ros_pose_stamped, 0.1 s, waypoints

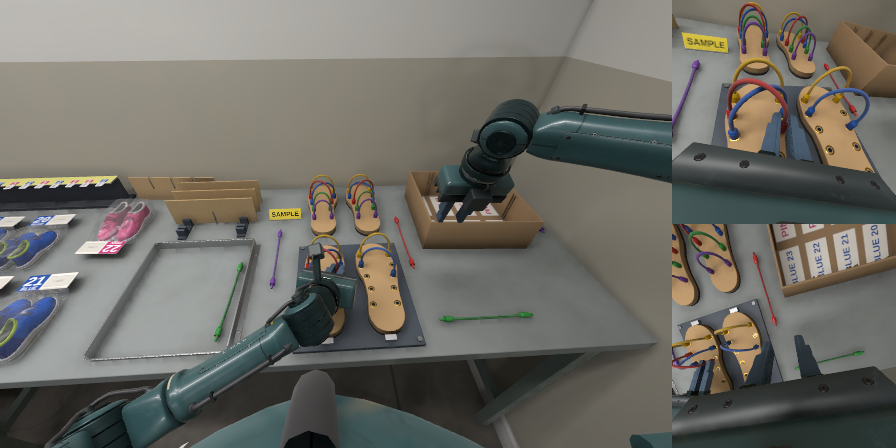R 509 -269 201, 28 -2 -96, -8 -100 -1, 30. L 492 -35 69, 83 -26 -49, -30 -95 1, 10. Base. Camera 113 -6 539, 75 -5 -66, -7 -100 0
right_pose: {position: {x: 0.5091, y: -0.2687, z: 0.2012}, orientation: {x: 0.989, y: -0.041, z: 0.141, w: 0.002}}
right_gripper: {position: 0.0298}
left_pose: {position: {x: 0.4916, y: -0.0345, z: 0.0685}, orientation: {x: 0.854, y: -0.127, z: 0.498, w: 0.081}}
left_gripper: {position: 0.0104}
base: {forward: 0.0000, left: 0.0000, turn_left: 0.000}

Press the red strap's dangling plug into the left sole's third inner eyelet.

right_pose: {position: {x: 0.5088, y: -0.2682, z: 0.2013}, orientation: {x: 0.988, y: -0.046, z: 0.145, w: 0.003}}
left_pose: {position: {x: 0.4959, y: -0.0353, z: 0.0574}, orientation: {x: 0.854, y: -0.125, z: 0.498, w: 0.085}}
left_gripper: {position: 0.0005}
base: {forward: -0.0004, left: 0.0003, turn_left: 0.000}
